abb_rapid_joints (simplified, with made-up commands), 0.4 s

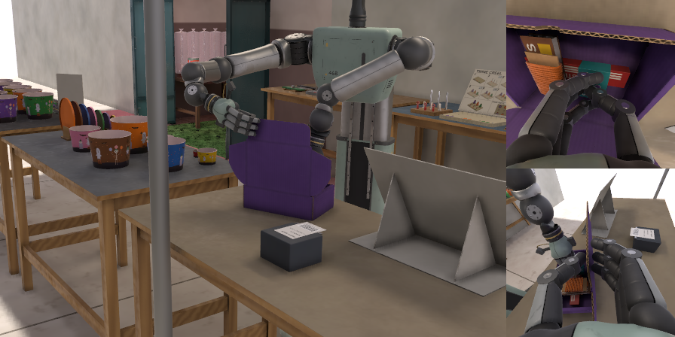R joints 74 37 -68 62 -62 47 124, 666 -97 277, 1 94 -34, 100 -1 -2, 8, tips 0 -15 145, 23 9 147, 0 10 147, -23 7 147. L joints 97 17 -121 93 -48 -3 74, 579 28 69, 20 -18 -96, 4 98 -18, 0, tips 0 -1 141, 23 9 139, 0 -10 148, -23 11 139. Torso joints 781. Base. Camera 2277 805 625, -84 -47 -25, -49 87 1
T_ROB_R: MoveAbsJ [74.1,37.4,-67.5,62.0,-62.4,46.6,124.4], v10, fine, tool0;
T_ROB_R: g_MoveTo 7.5;
T_ROB_R: Set_thumb [0.0,-15.2,145.4];
T_ROB_R: Set_index [23.0,9.4,146.8];
T_ROB_R: Set_middle [0.0,10.0,146.7];
T_ROB_R: Set_ring [-23.0,6.8,147.2];
T_ROB_L: MoveAbsJ [97.3,17.0,-120.9,92.6,-47.7,-3.3,74.3], v10, fine, tool0;
T_ROB_L: g_MoveTo 0.0;
T_ROB_L: Set_thumb [0.0,-0.9,141.0];
T_ROB_L: Set_index [23.0,8.6,139.5];
T_ROB_L: Set_middle [0.0,-10.3,148.4];
T_ROB_L: Set_ring [-23.0,10.9,139.3];
Set_torso [780.9];
Set_base [0.0,0.0,0.0];

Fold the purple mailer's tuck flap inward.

T_ROB_R: MoveAbsJ [72.6,38.8,-66.1,64.9,-60.7,44.7,123.4], v30, fine, tool0;
T_ROB_R: g_MoveTo 0.0;
T_ROB_R: Set_thumb [0.0,-2.2,140.5];
T_ROB_R: Set_index [23.0,1.2,144.5];
T_ROB_R: Set_middle [0.0,2.7,144.4];
T_ROB_R: Set_ring [-23.0,-2.6,144.1];
T_ROB_L: MoveAbsJ [97.2,16.9,-121.0,92.6,-47.7,-3.4,74.2], v10, fine, tool0;
T_ROB_L: Set_thumb [0.0,-12.6,133.9];
T_ROB_L: Set_index [23.0,5.3,142.0];
T_ROB_L: Set_middle [0.0,7.1,141.0];
T_ROB_L: Set_ring [-23.0,6.5,142.0];
Set_base [-0.1,-0.2,0.0];
